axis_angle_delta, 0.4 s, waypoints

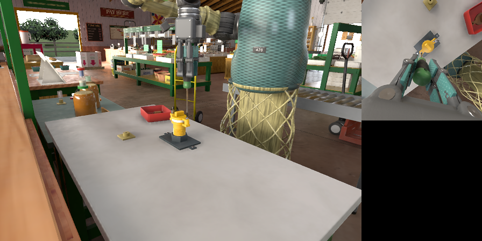R 730 -115 253, 0 1 -100, -99 -11 -1, 28. Camera 1374 209 331, -84 -45 -32, -48 88 2

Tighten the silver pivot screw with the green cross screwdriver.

position: 0.1 0.0 0.0; rotation: -0.01 0.00 1.00 46.5; gripper: 1.5
